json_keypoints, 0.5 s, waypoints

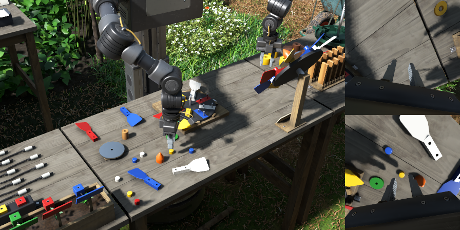R 552 -214 57, 0 0 -100, 78 -63 0, 33. L 351 400 145, 0 0 -100, 62 78 0, 33. Base. Camera 1664 -814 1119, -71 38 -59, 48 88 0
{"right": {"points": [552.4, -213.3, 177.3, 531.5, -197.1, 57.4, 572.5, -230.0, 57.3]}, "left": {"points": [350.7, 400.2, 265.3, 367.1, 420.7, 145.2, 334.1, 379.4, 145.3]}, "base": [0.0, 0.0, 0.000]}

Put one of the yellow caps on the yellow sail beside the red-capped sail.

{"right": {"points": [551.1, -211.8, 134.7, 530.3, -195.7, 14.8, 571.3, -228.5, 14.7]}, "left": {"points": [350.5, 400.2, 265.3, 366.9, 420.7, 145.3, 333.9, 379.4, 145.4]}}
